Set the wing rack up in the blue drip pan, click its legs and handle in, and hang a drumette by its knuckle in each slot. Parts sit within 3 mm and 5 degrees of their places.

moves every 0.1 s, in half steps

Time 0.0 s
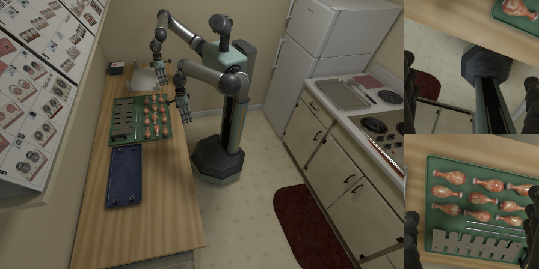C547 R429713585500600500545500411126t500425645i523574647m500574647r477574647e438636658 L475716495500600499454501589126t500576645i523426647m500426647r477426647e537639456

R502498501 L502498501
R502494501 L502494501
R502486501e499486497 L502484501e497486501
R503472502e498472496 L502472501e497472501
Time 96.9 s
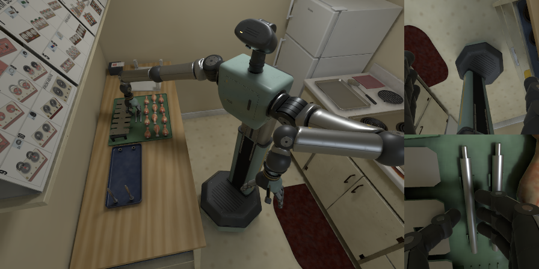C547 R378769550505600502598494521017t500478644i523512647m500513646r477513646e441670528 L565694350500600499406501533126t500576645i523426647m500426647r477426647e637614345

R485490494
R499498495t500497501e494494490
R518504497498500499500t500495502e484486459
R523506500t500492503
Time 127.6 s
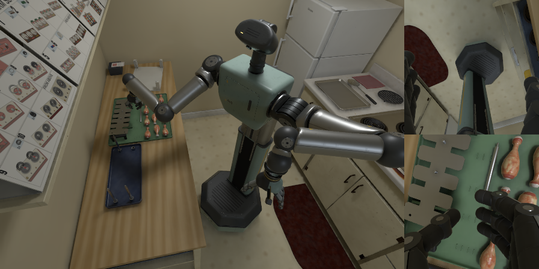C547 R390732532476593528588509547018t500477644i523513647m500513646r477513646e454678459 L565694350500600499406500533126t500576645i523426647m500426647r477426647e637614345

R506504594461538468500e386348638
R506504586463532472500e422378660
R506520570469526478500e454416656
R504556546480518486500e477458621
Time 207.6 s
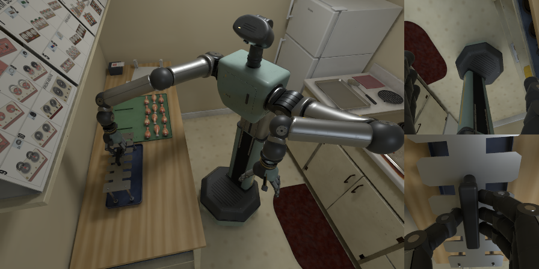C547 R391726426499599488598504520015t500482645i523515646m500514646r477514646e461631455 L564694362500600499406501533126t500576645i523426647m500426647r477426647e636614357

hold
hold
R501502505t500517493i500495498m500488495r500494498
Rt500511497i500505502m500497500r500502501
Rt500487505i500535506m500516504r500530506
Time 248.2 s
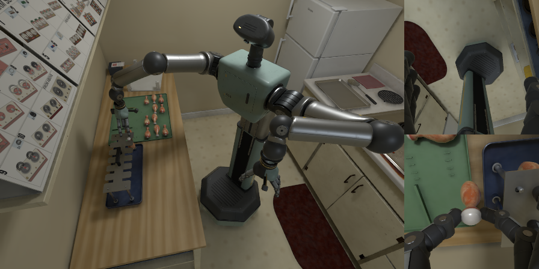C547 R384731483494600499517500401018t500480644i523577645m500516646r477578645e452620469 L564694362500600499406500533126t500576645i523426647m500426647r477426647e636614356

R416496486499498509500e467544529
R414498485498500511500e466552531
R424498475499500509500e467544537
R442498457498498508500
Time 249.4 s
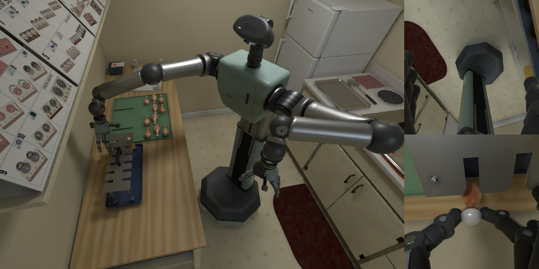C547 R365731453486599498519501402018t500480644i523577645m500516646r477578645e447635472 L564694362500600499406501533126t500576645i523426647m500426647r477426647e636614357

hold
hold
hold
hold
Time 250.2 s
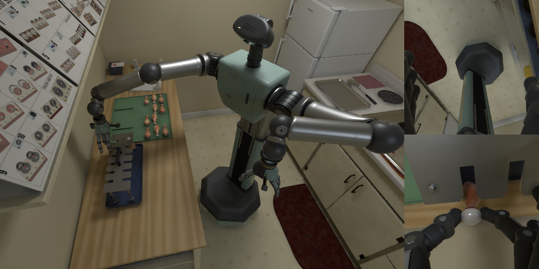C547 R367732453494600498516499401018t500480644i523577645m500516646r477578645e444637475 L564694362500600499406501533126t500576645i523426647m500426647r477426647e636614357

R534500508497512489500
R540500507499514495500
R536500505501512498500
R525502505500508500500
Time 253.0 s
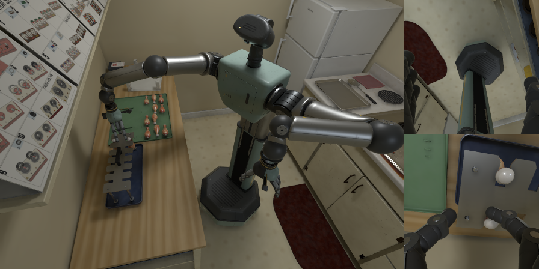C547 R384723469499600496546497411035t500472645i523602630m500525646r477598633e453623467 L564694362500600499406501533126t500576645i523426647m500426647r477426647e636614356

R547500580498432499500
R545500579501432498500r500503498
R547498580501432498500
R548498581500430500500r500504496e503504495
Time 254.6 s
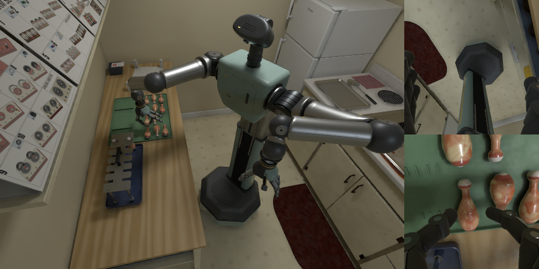C547 R409754511504600501598496519034t500473645i523603629m500525646r477603629e450643465 L564694362500600499406501533126t500576645i523426647m500426647r477426647e636614356

R503506502e500508500
R502498501
hold
R502502501t500502500m500499501
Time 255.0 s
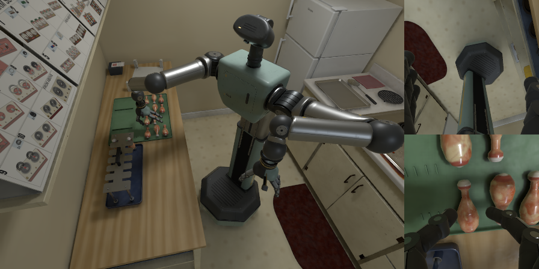C547 R409754511504600501598496519034t500473645i523603629m500525646r477603629e450644465 L564694362500600499406501533126t500576645i523426647m500426647r477426647e636614356

R499512502t500505500m500496501
R495526501499498502500m500495500
R493548500t500504499i500499501m500495498r500500501
R491562499t500510497i500495504m500486495r500496503
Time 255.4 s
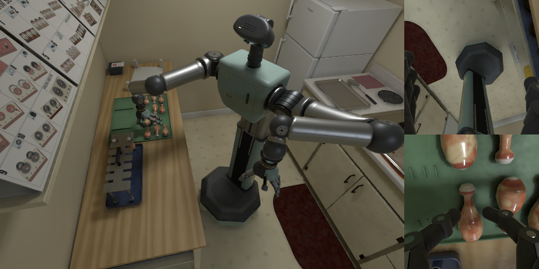C547 R408762510503600501598497520024t500478645i523602629m500520646r477603629e449648467 L564694362500600499406500533126t500576645i523426647m500426647r477426647e636614356

R495560501t500501500i500500501m500499500r500500501
R499548502i500501499r500501499
R502530501501500503500
R502514501
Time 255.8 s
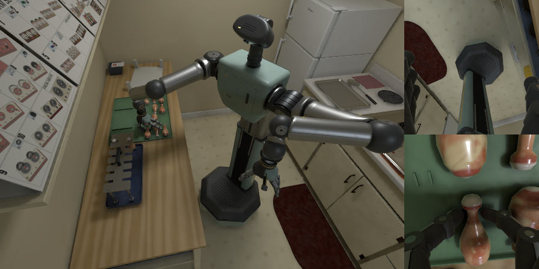C547 R407770510502600501598498520020t500481644i523602629m500519646r477601630e448655469 L564694362500600499406501533126t500576645i523426647m500426647r477426647e636614356

Rr500502498
Rt500497501
Rt500497501
Rt500496501
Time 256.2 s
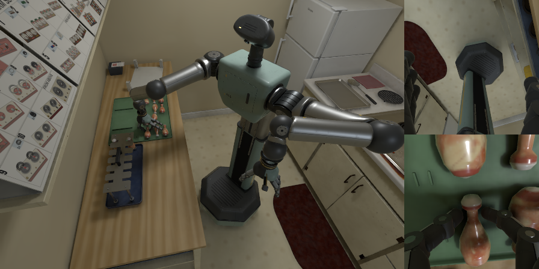C547 R407771510502600501598498520021t500481644i523602629m500519646r477601631e448655469 L564694362500600499406500533126t500576645i523426647m500426647r477426647e636614356

hold
R503500502t500495502
R503496502
R501494503t500495502
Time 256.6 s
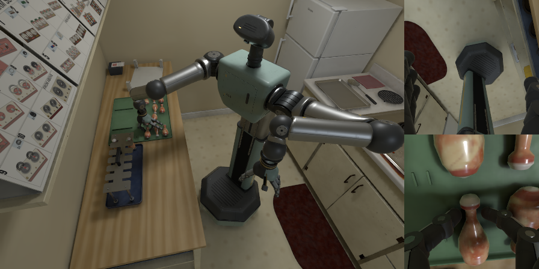C547 R407770510502600501598498520024t500478645i523602629m500519646r477601631e449655468 L564694362500600499406501533126t500576645i523426647m500426647r477426647e636614356

R499496502
Rt500500501
Rt500502499
Rt500504499m500499500r500502498
Rt500507499m500496500
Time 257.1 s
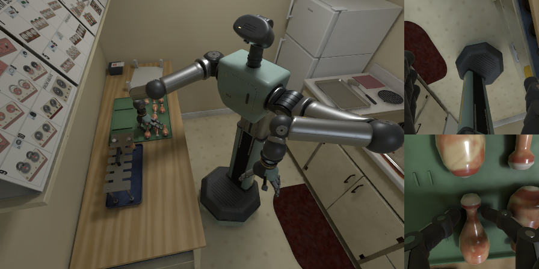C547 R407770510502600501598498520023t500478645i523602629m500519646r477601631e448655468 L564694362500600499406501533126t500576645i523426647m500426647r477426647e636614356

hold
Rt500506500m500496500
Rt500505500m500496500
Rt500505500m500496500
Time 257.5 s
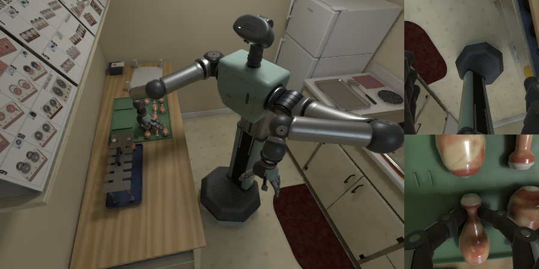C547 R407770510502600501598497520012t500484645i523602629m500514646r477600631e448655468 L564694362500600499406501533126t500576645i523426647m500426647r477426647e636614356

Rt500504500m500496500
Rt500503499i500499501m500496499r500501499
R502498501t500503498i500495504m500495497r500499501
R503494499t500505498i500494505m500493497r500497502
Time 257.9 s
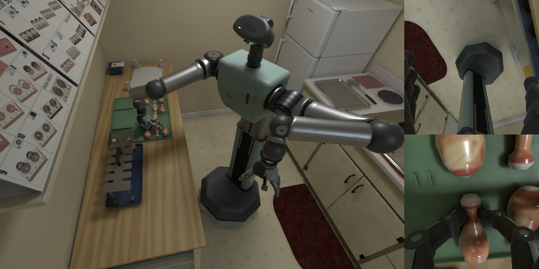C547 R407770510502600501598497520009t500486645i523600631m500513646r477599633e448655468 L564694362500600499406501533126t500576645i523426647m500426647r477426647e636614356

R503486499i500494505m500494498r500497502
R502480501i500494504r500497502
R501476503i500494504r500495504
R500472507i500494504r500494504
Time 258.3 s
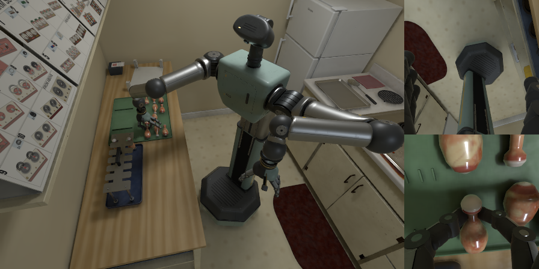C547 R407765510502600501598498520009t500487645i523593637m500513646r477594636e449652467 L564694362500600499406501533126t500576645i523426647m500426647r477426647e636614356

R499470509
R499468509
R499468506t500503499r500498501
R501470498498500499500r500499500
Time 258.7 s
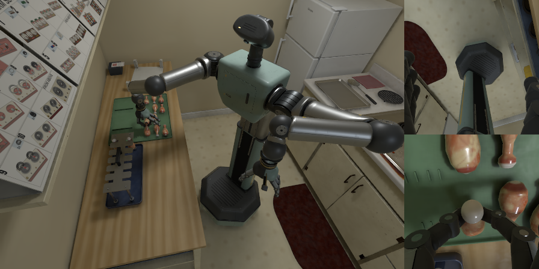C547 R407759511502600501598498520009t500487645i523590639m500513646r477589639e449648467 L564694362500600499406501533126t500576645i523426647m500426647r477426647e636614356

R505474487500500500500r500501500
R508478474509500501500i500501500
R511484465517500503500
R512490459520500505500
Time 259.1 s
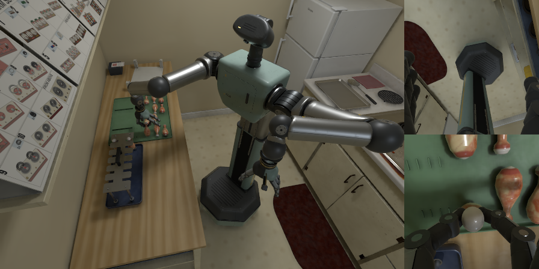C547 R408755505501600509598497520008t500487645i523591638m500513646r477591638e454646460 L564694362500600499406501533126t500576645i523426647m500426647r477426647e636614356

R511492456520500505500i500499501m500494498r500501499
R510496462520500502500i500499500
R509500473517500503500
R505502487r500498501
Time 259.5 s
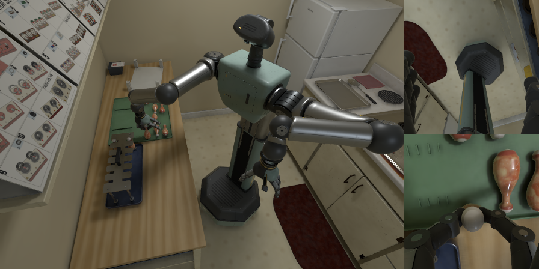C547 R410754497498598522598498519008t500487645i523589639m500512646r477592638e465647449 L564694362500600499406501533126t500576645i523426647m500426647r477426647e636614356

Ri500499500
R501498503500500500500
hold
R499498502
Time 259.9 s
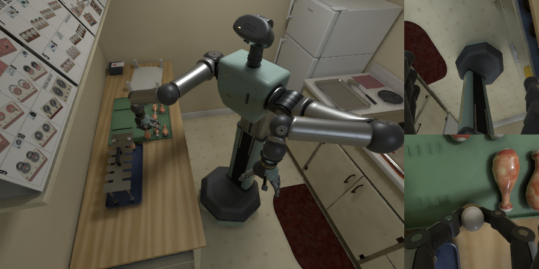C547 R410754497498598522598498519008t500487645i523588639m500512646r477590639e466647448 L564694362500600499406501533126t500576645i523426647m500426647r477426647e636614356

R500500500504500500500
R502500497509500501500
R503500490517500503500
R502500485523500504500
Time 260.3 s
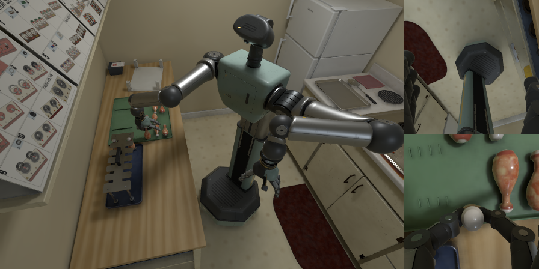C547 R410755496497595531598497519008t500487645i523588639m500512646r477590639e469648446 L564694362500600499406501533126t500576645i523426647m500426647r477426647e636614356

R504500481526500503500
R503500483526500503500
R502500489520500502500
R501500494512500500500
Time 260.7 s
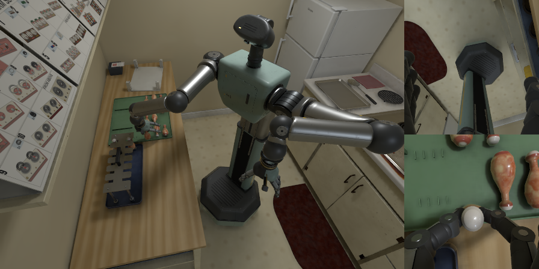C547 R411754492495589546598496518008t500487645i523588639m500512646r477590639e476652441 L564694361500600499406500533126t500576645i523426647m500426647r477426647e636614356

R500500500506500501500
hold
hold
hold
R501500503m500496498
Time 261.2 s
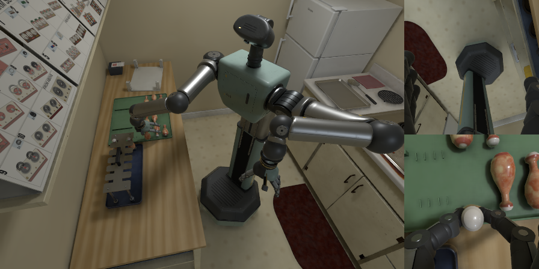C547 R411755492495588547598496518008t500487645i523588639m500512646r477590639e477653441 L564694362500600499406500533126t500576645i523426647m500426647r477426647e636614356

Rt500501500m500498500
Rt500499500m500501500
hold
Rt500499500m500501500
Rt500498500m500501500
Rt500496500m500503500
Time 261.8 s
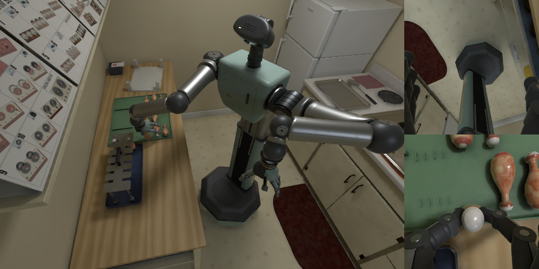C547 R411755492495588547598496518011t500485645i523588639m500514647r477590639e477653441 L564694362500600499406500533126t500576645i523426647m500426647r477426647e636614356

R501500503t500493500i500505497m500507500r500504497
Rt500490500i500508495m500510500r500508494
R501500503t500488500i500511493m500511500r500510493
Rt500488500i500508494m500512500r500508494
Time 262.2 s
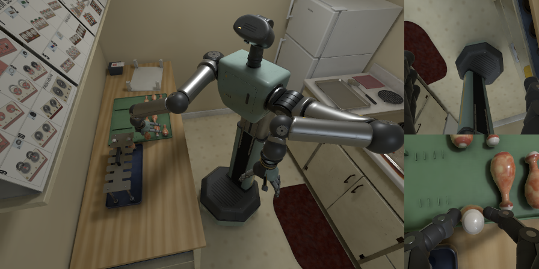C547 R411755492495588547598496518029t500477645i523596634m500523647r477597634e477653441 L564694362500600499406500533126t500576645i523426647m500426647r477426647e636614356

Rt500491500i500506495m500508500r500505496
Rr500503497
Ri500504496
Ri500504496
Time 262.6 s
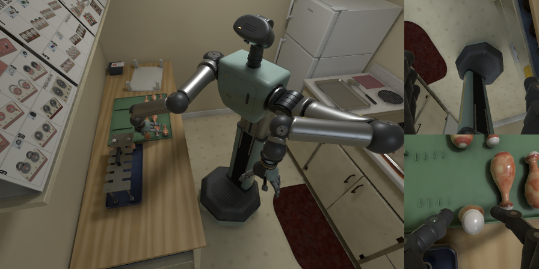C547 R411755492495588547598496518045t500468645i523599633m500531647r477602629e477653441 L564694362500600499406500533126t500576645i523426647m500426647r477426647e636614356

hold
R501500503498502499500
R501500503496512502500
R499498502492528507500i500504496e470478515
R499496502486552513500
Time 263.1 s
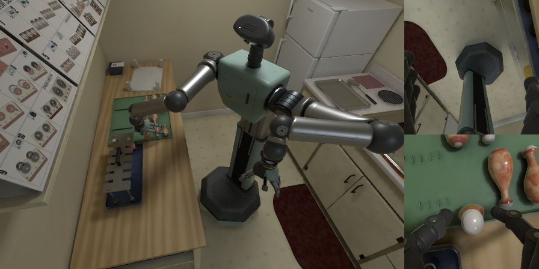C547 R411755492498589545600499508046t500468645i523598633m500531647r477602629e475651443 L564694362500600499406500533126t500576645i523426647m500426647r477426647e636614356

R498494503481572517500
R500492504477582519500
R501490503475588520500i500504496
R503488502474590522500
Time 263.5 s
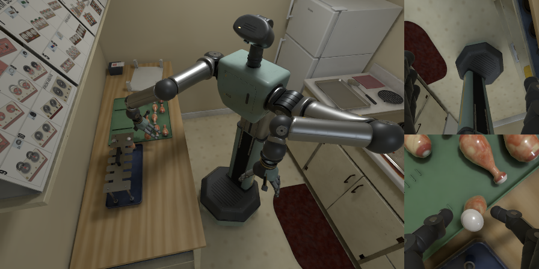C547 R411753492507596528586508450046t500468645i523598633m500531647r477602629e463640451 L564694362500600499406501533126t500576645i523426647m500426647r477426647e636614356

R502486504475590520500i500506494
R502484504476586521500e473460535
R502486504477580519500e482466527
R503488502483560513500i500504496
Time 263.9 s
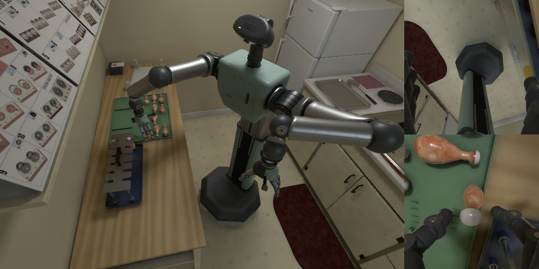C547 R411751492502600505537504407046t500468645i523599632m500531647r477602629e457630459 L564694362500600499406501533126t500576645i523426647m500426647r477426647e636614356

R503492502489538507500
R502496501495518504500
hold
R501500503500500500500
